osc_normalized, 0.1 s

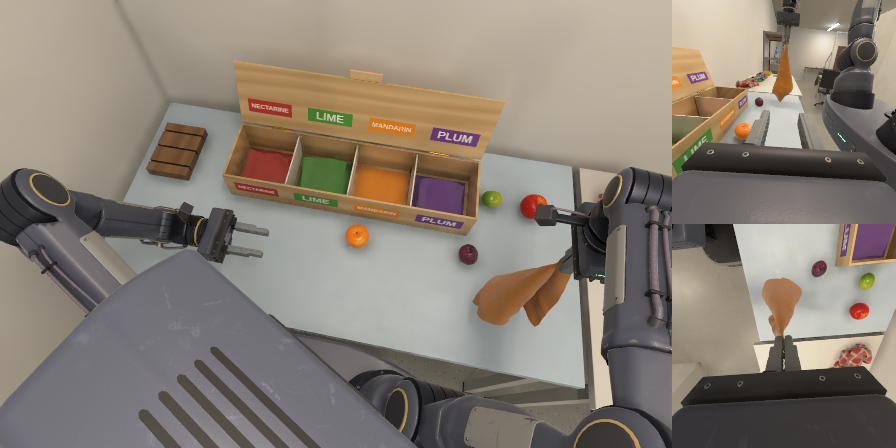R 344 -400 350, 0 -9 -100, 100 0 0, 2. L 341 171 190, 0 -100 0, -100 0 0, 40. Base. Camera 37 -58 1003, 42 8 -90, 19 -98 0

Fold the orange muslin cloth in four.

[0.007, 0.054, 0.053, -0.023, -0.004, 0.000, 1.00, 0.000, 0.000, 0.000, 0.000, 0.000, 0.000, 0.27, 0.000, 0.000, 0.000]
